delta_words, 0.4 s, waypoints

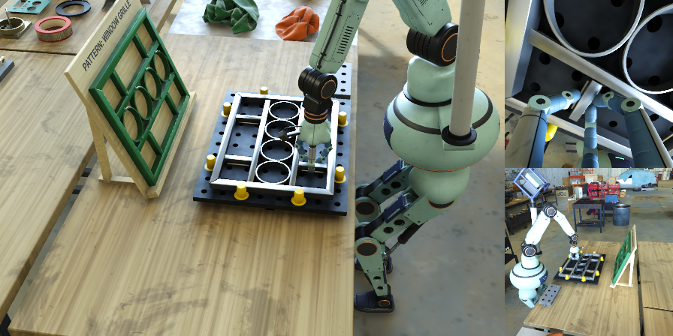R 157 1044 1190, 0 100 -5, 16 5 99, 17, tips 0 -23 147, 10 9 143, -10 9 143. Base. Camera 1098, 0 67 75, 100 1 0

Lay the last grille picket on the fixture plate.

R up 20 tipaway 1 open 9t500501500i507502503m492502503 B500500500
